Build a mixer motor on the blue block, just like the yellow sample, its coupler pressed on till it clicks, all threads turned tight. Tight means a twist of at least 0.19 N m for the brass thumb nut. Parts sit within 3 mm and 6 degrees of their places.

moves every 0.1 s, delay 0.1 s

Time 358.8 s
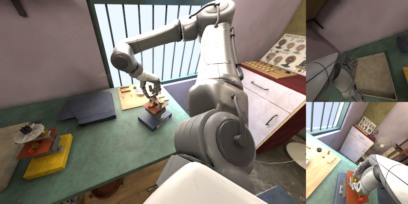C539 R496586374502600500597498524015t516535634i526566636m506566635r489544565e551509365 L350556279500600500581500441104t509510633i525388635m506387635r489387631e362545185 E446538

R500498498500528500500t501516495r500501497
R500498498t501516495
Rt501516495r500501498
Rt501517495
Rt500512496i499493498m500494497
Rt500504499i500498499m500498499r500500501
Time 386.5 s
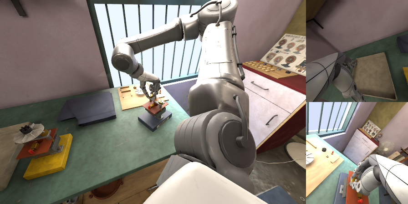C539 R496586374501600501593498538013t516536634i527563635m508568635r489547560e551508364 L350556279500600500581500441104t509510633i525388635m506387635r489387631e362545184 E446538

R501499497499513500500t504533485i496486494
R501498497500505500500t504533485
Rt504532485
Rt503532485m501481491
R501498498500500500500t503532485
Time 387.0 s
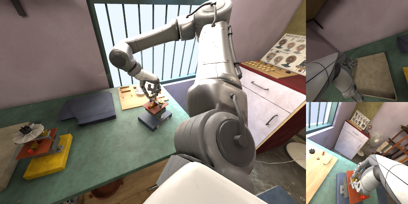C539 R495586374502600501598498519011t516537633i527563635m505567635r489547560e548509365 L350556279500600500581500441104t509510633i525388635m506387635r489387631e362545184 E446538

Rt503532485i496486494
Rt503532486
Rt503531485
R500499498t503532485
Rt503532485
Rt502531485
Rt502531485
Rt502531486
Rt502531486
Rt502531486
Rt502531486m501480490
Rt501531486
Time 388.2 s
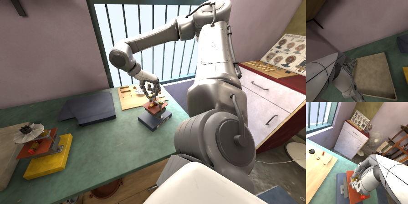C539 R495586375502600501598498518011t517538633i526563635m505567635r489547560e548509365 L350556279500600500581500441104t509510633i525388635m506387635r489387631e362545184 E446538

Rt500518494i498492497m500488495
Rt500502500i500499500m498497500
Rt500500499i500501500m498499500
R500499498t500500499m499500500
Rt500500499i499501499m499500499
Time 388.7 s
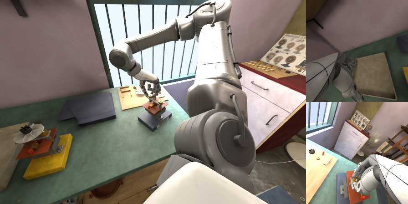C539 R495586375502600501598498518015t516536634i527564635m506569636r489547560e548509365 L350556279500600500581500441104t509510633i525388635m506387635r489387631e362545185 E446538

Ri500501500m499500499
Rt499497500i500504500m499503499
Rt499494501i499506501m501504500r500498505
Rt499495501i499507500
Ri499503500m502501500r500499506
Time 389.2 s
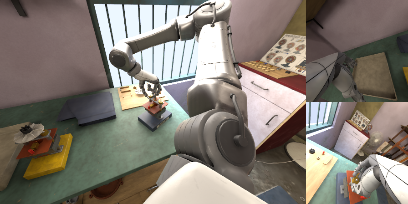C539 R495586375502600501598498519026t515530634i526571635m505574635r489545564e548509366 L350556280500600500581500441104t509510633i525388635m506387635r489387631e362545185 E446538

Rm501498500r500499506
Rr500499505
Rr500499504
R501497498
R502493497
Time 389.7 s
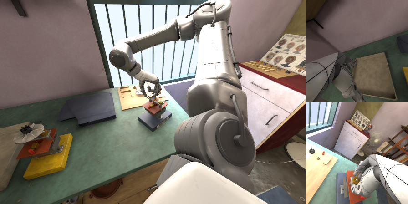C539 R495586375502600501598498519026t515529634i525572635m506572635r489543571e548509365 L350556280500600500581500441104t509510633i525388635m506387635r489387631e362545185 E446538

R502491496
R501490497
R500492498
hold
hold
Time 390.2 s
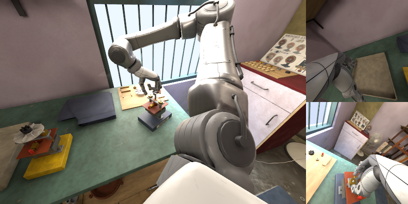C539 R495582374502600501598498519026t515529634i525572635m506572635r489543571e549508365 L350556280500600500581500441104t509510633i525388635m506387635r489387631e362545185 E446538

R501499499
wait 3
Rt499497501i500505502m500497498
Rt497486502i498518503m499484487
Rt495472501i496528502m499475466
Rt495468499i493531498m500480454
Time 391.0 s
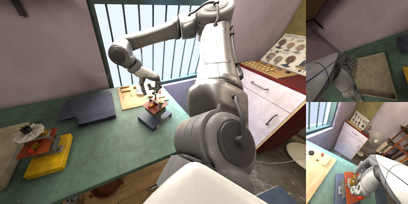C539 R496582374502600501598498519041t513515636i523590638m505554619r489543571e549508365 L350556280500600500581500441104t509510633i525388635m506387635r489387631e362545185 E446538

Rt496475497i494522496m501493463
Ri495511497
Rm501501493
hold
R500499499t500502500i500499500
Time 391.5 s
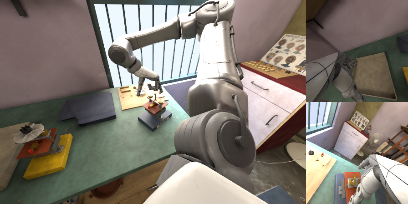C539 R496582374502600501598498519073t509490633i516612634m507547581r489543571e549508365 L350556280500600500581500441104t509510633i525388635m506387635r489387631e362545185 E446538

R496501503500499500500t501505501i500495501
R491504509500498500500t501508501i500492501
R483509518500496499500t502509500i500491500
R475513527500494499500t502510500i500490500
R469516533500492500500t502509499i500490498e461500506
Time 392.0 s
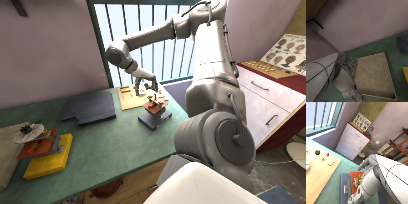C539 R490585380503600500597497523057t510501634i516601635m507547580r489543571e544508366 L349556280500600500581500441104t509510633i525388635m506387635r489387631e362545185 E446538

R466518536501492501500t502509496i500490495e458502506
R465518537501492501500t502510493i500490492e458507506
R465518537501491501500t503510490i500491490e458511505
R465519538501491501500t502510492i500491493e458514504
R465519538502491501500t502509495i501491497
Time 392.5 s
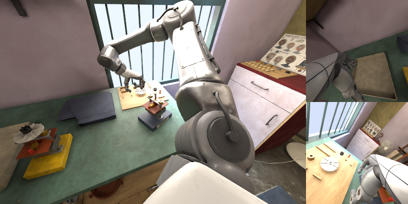C539 R470596402503600499592497538030t514519624i517582624m507547580r489543571e519512369 L350555279500600500581500441104t509510633i525388635m506387635r489387631e362545185 E446538

R465519538502491501500t501507499i501490500
R465519538502491501500i501489500
R465518537502491501500t500503500i500495500
R465518537502491501500t501504500i501496500
R467517536502491501500i500498500
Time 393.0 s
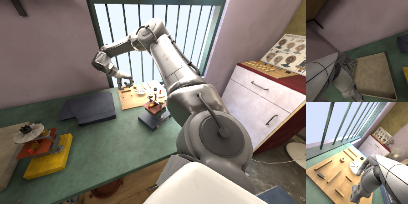C539 R453606420504600500586497551017t516526623i518571624m507547580r489543571e503521370 L350555279500600500581500441104t509510633i525388635m506387635r489387631e362545184 E446538

R470516532502492501500t501505500
R478512524502494501500t500501500
R486507515502496501500t500505498i501495498m500500499r500500499
R494502507t500502500i500499500m499500500r501500500
Rt500502500i500499500
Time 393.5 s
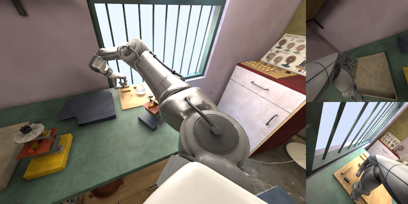C539 R441613434503600501580497559008t517532622i518566623m507547579r489543571e485537367 L350555279500600500581500441104t509510633i525388635m506387635r489387631e362545184 E446538

Rt500501501i499502501m500500501r500500501
Rt500501500i500501500
R500499499i500501500
hold
hold
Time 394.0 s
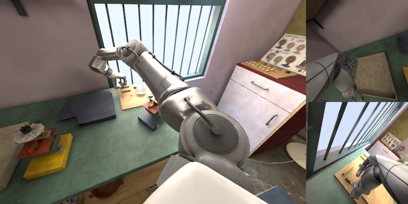C539 R440613434503600502580497560009t517533622i518568624m507547580r489543572e485537367 L350555279500600500581500441104t509510633i525388635m506387635r489387631e362545184 E446538

hold
hold
hold
R502498499
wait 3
R499502501
R497507504
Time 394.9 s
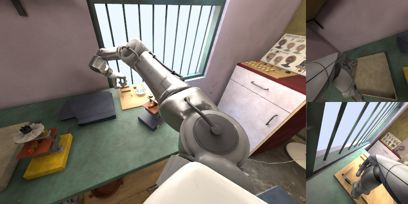C539 R440613434503600502580497559009t517533622i518568624m507547580r489543572e485537367 L350555279500600500581500441104t509510633i525388635m506387635r489387631e362545184 E446538

R497513504
R499515502
R500514500
R501510499
R501505498
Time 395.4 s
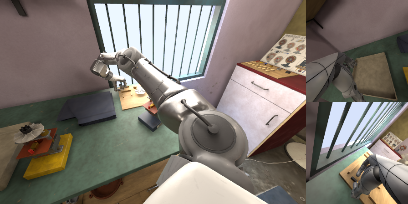C539 R439621436503600502580497559009t517533622i518568624m507547580r489543572e482544366 L350555279500600500581500441104t509510633i525388635m506387635r489387631e362545184 E446538

R501502498
hold
R501499499
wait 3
Rt500503500i500497500
Rt500504500i500495500
Rt501504500
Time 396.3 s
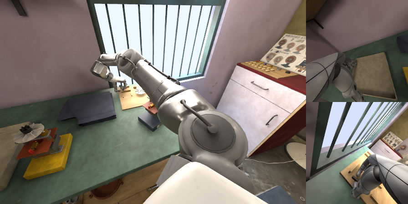C539 R439621436503600502580497560007t517534622i518567624m507547580r489543572e481545366 L350555279500600500581500441104t509510633i525388635m506387635r489387631e362545184 E446538

Rt501505500i501495500
Rt501504500i501495500
Rt501504500
Rt501504500i500495500
Rt500501500i500499500
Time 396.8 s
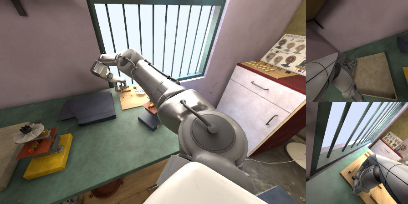C539 R439621436503600502580496559000t518540622i519561624m507547580r489543572e481545366 L350555279500600500581500441104t509510633i525388635m506387635r489387631e362545184 E446538

Rt500503498i500497498m500500498r500500498
Rt500505498i501495497m500500496r500500497
R501496498t500505498r500500497
R501490498t500505498m500500497r500500497
R504484497500498500500t500505498m500500497r500500497
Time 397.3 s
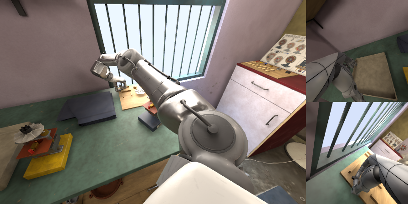C539 R439620436503600502580497560000t518541622i519560623m507547577r489543568e482544366 L350555279500600500581500441104t509510633i525388635m506387635r489387631e362545184 E446538

R509479493500495500500t500505498m500500497r500500497
R515478488500491500500t500505499m500500497r500501497
R522481482500486500500t500505499m500500497r500501497e536461508
R528484478500483500500
R530484476499482500500t500505498m500500497r500501497
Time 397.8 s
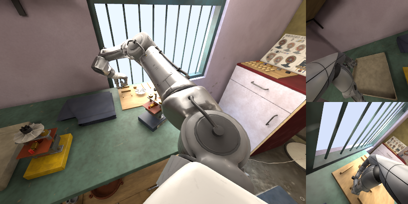C539 R444612432502600503572496570000t518541622i519560623m507547572r489544564e494529369 L350556279500600500581500441104t509510633i525388635m506387635r489387631e362545184 E446538

R530484476499481499500
R530485476499481499500
R530486475499481499500t500505498m500501498r500501499e553488501
R531485475499481500500e555493499
R531484476499481500500
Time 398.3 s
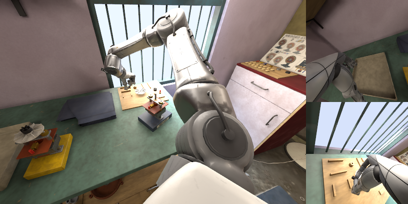C539 R462604418502600504540496592000t518541622i519560623m507548568r489546561e529514370 L350556279500600500581500441104t509510633i525388635m506387635r489387631e362545184 E446538

R530484476499481500500
R529485476499481499500
R529486476500481499500
R530485476500481500500
R530485476499481500500
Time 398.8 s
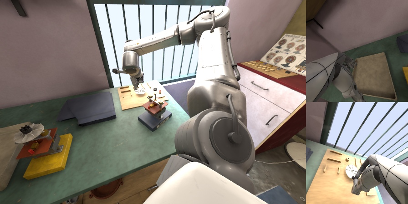C539 R475597407501600504509496600000t518541622i519560623m507548568r489546561e553514366 L350556279500600500581500441104t509510633i525388635m506387635r489387631e362545185 E446538

R530485476499481500500
R530485476499481500500
R530485476499481500500
R530485476499481500500
R530485476500481500500e543535468
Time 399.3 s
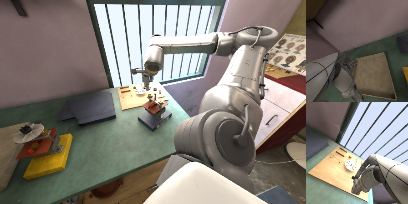C539 R491590395499600504473496596000t518541622i519560623m507548568r489546561e584526354 L349556280500600500581500441104t509510633i525388635m506387635r489387631e362545185 E446538

R530485476500481500500e538539467
R529488476499481500500e533535466
R528491477499481500500e527529466
R524498480499484500500
R519507484499488500500e516509475
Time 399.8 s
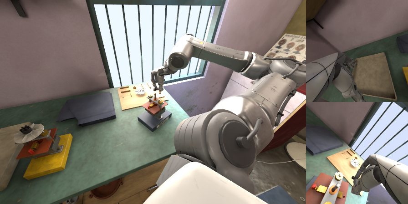C539 R506583383498600504441495581000t518541622i519560623m507548568r489546561e605545335 L349556280500600500581500441104t509510633i525388635m506387635r489387631e361545185 E446538

R512517490499492499500t500505498m500501500e510494482
R506524495t500505498e505482490
R502524498499499500500t500505499e503481495
R501518499t500505499e500486499
R501511499t500505498e500489500
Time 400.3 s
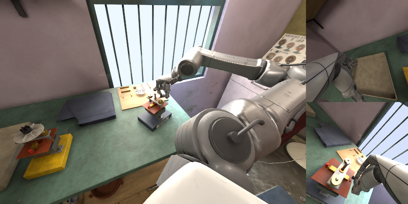C539 R512593378498600503431496573000t518541622i519560623m507549568r489546561e611543326 L349556280500600500581500441104t509510633i525388635m506387635r489387631e361545185 E446538

Rt500505498e499490501
R500500499t500505498
Rt500505498
Rt500505498
Rt500505498
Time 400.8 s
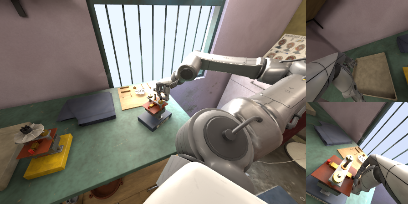C539 R512596378498600503431496573000t518541622i519560623m507549568r489546561e611540325 L349556280500600500581500441104t509510633i525388635m506387635r489387631e362545185 E446538

Rt500505498
Rt500505498
Rt500505498
Rt500505499
Rt500505499
R500499498t500505498
Rt500505498
Rt500505498
R500499499t500505498
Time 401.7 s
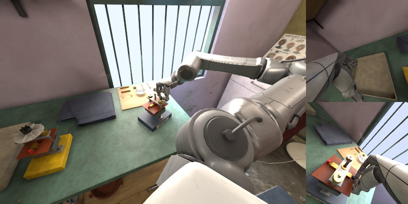C539 R512596378498600503431496573000t518541622i519560623m507549568r489546561e611540325 L349556280500600500581500441104t509510633i525388635m506387635r489387631e361545185 E446538

Rt500505498
R500499499500501500500t500505498
R500501499499507500500t499505498e496488505
R499503498499512500500t499505498e493482508
R499503497500515500500t499505498
R500501497500515500500t499505498
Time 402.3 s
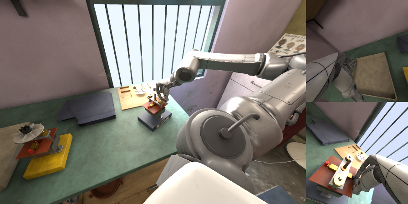C539 R512597378498600502443497582000t518541622i519560623m507549568r489546561e609535327 L349555280500600500581500441104t509510633i525388635m506387635r489387631e362545185 E446538

R500500496500510500500t499505498
R499500496t499505498
R499500496t499505498
R500499496t499505498
R501499496500499499500t499505498
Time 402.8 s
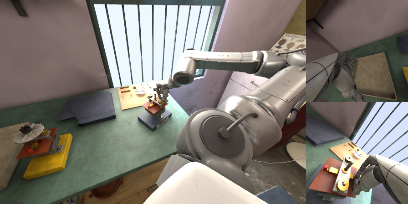C539 R511597377498600502451497587000t518541622i519560623m507549568r489546561e608534329 L349555280500600500581500441104t509510633i525388635m506387635r489387631e361545185 E446538

R501499497500497500500t499505498
R500499498500493500500t499505498
R499499499500489500500t499505498
R498500500500487500500t499505498
R497500500500488500500t499505498
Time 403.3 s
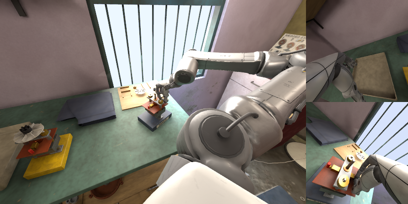C539 R511597377498600502440497580000t518541622i519560623m507549568r489546561e609534327 L349555280500600500581500441104t509510633i525388635m506387635r489387631e361545185 E446538

R498499500500491500500t499505499
R498499499501494501500t499505499
R499499499501497501500t499505498
Rt499505498
Rt499505498
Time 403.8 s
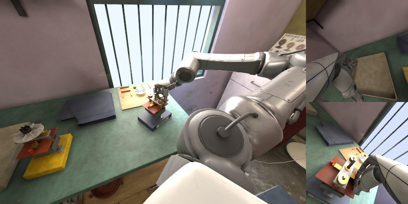C539 R510597377498600502431497572000t518541622i519560623m507549568r489546561e609533327 L349555280500600500581500441104t509510633i525388635m506387635r489387631e361545185 E446538

Rt499505498
Rt499504499i500497499
R500499498t500501500i500499500
Rt500499500i500501500
hold
Rt500499500i500501500
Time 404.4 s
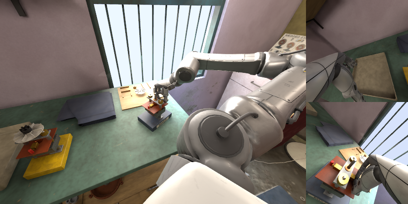C539 R510597377498600502431497572000t518540622i519561623m507549568r489546561e609533327 L349555280500600500581500441104t509510633i525388635m506387635r489387631e361545185 E446538

Rt500499500i500501500
Rt500497500i500504500
R502497500t499495500i499505500
R504496502502500501500e504505496
R507497505m500499504r500499503
R509498507m500498508r500499506
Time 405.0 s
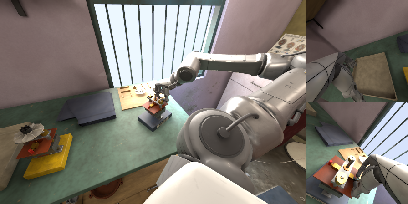C539 R511597378497600504431495572006t517535622i518566623m507549568r489546561e610534326 L349556280500600500581500441104t509510633i525388635m506387635r489387631e362545185 E446538

R509499507i500501500m500498508r500499506
R507499506m500500506r500499506
R504499503m500500505r500499505
R502499501m500500502r500499504
Rm499500502
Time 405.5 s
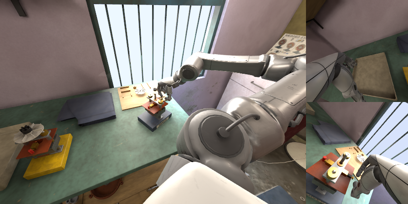C539 R514597381497600504431495572006t517534622i518567623m507547579r489544571e611535324 L349556280500600500581500441104t509510633i525388635m506387635r489387631e361545185 E446538

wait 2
Rt500503500i500497500
R500498498t501504500i500496500
Rt501504500
Rt501504500i501496500
Rt501504500i501496500
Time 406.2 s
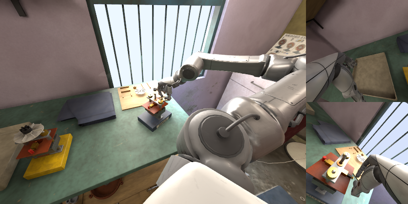C539 R514597381497600504431495572001t518538622i519564623m506547580r489544571e611535324 L349556280500600500581500441104t509510633i525388635m506387635r489387631e361545185 E446538

Rt500504500i500496500
Rt501504500i500495500
Rt501504500i500495500
Rt501504500i501495500
R500499498t500502500i500498499
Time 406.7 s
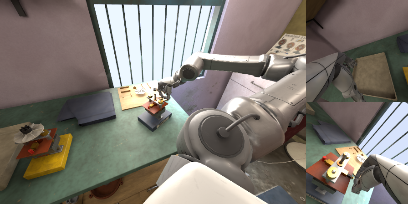C539 R514597381497600504431495572000t519544622i519559624m506547580r489544571e611535324 L349556280500600500581500441104t509510633i525388635m506387635r489387631e361545185 E446538

R499499497t501504499i501496498m500500497r500500497
R498499497
R497499496m501500496r500500497
R496499495r500500497
R496499493m500501497r500501497
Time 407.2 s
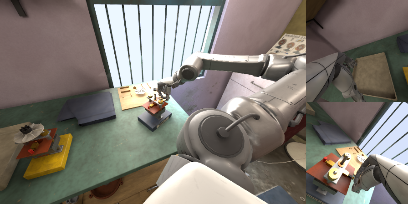C539 R513597380497600504431495572000t519545622i520558624m507547576r489544568e610535324 L349556280500600500581500441104t509510633i525388635m506387635r489387631e361545185 E446538

R495498493
R495498493t500504499i500495498e499502504
R495499493m500500499r500500499
R496499494t500504498m500500499
R497499496m500500499r500500499
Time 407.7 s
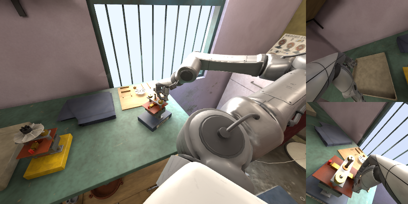C539 R511597378497600504431495572000t519545623i519557624m507548573r489545565e610535325 L349556280500600500581500441104t509510633i525388635m506387635r489387631e361545185 E446538

Ri501496498m500500499
R499499497
Rt501505499i501496498
hold
Rr500501499
R501499499t500503498i500497498r500501500
R504498503t499497499i499502499m500500502r500499503
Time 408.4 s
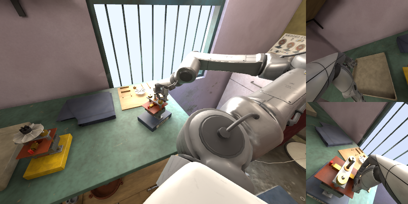C539 R510596377497600504431495572000t519545623i520557624m507548572r489545564e610535326 L349556280500600500581500441104t509510633i525388635m506387635r489387631e361545185 E446538

R507497506t499491499i499509499r500499506
R510496508t498489500i499510500m500498505r500499506
R512497511500501500500m500498505r500499504
R512498515500502500500e499503501
R508502523500505500500m500500502
